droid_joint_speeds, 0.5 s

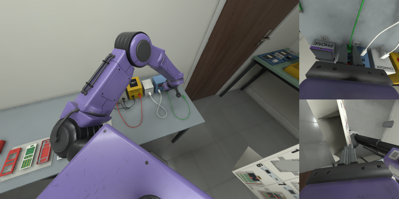R joints 152 58 5 62 7 -147 -31, 376 -595 283, -47 17 -87, -81 30 50, 2. L joints 120 0 18 84 108 48 -87, 596 191 52, 24 29 -93, -77 64 0, 16. Torso joints 798. Base. Head 32 56. Camera 111 37 652, 47 30 -83, 53 -85 0

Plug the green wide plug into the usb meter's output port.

[-0.02, -0.01, 0.01, 0.00, 0.01, 0.00, 0.00, 1.00, -0.03, 0.02, -0.01, -0.04, -0.01, 0.00, -0.04, 1.00, 0.000, 0.000, 0.000, 0.000, 0.00, 0.00]
